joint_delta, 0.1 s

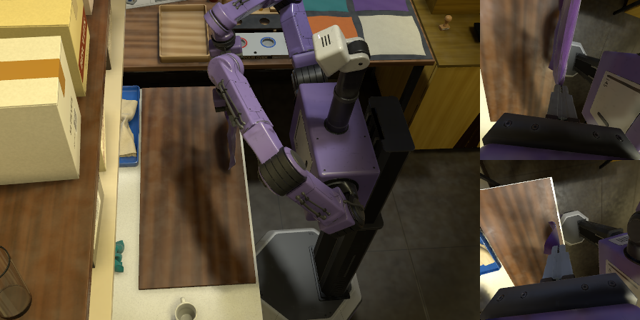R joints 165 63 50 119 12 -140 16, 322 -265 267, -17 0 -99, -99 3 17, 2. L joints 142 6 77 88 116 110 -52, 324 -72 267, -17 0 -99, -99 2 17, 2. Torso joints 742. Base. Camera 494 979 1540, -11 -58 -81, -99 10 6

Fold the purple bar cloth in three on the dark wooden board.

R434513536499450517489502 L479495485498493479499501 B500500500
